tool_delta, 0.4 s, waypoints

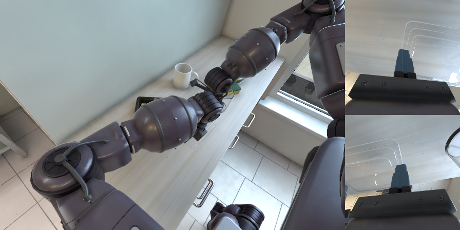R 180 506 437, 1 100 1, 68 -2 74, 0. L 82 503 322, -23 97 3, 69 14 71, 0. Camera 1441, 6 76 64, 100 -8 0

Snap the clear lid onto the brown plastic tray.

R531490497501500518501 L552499507494503519500
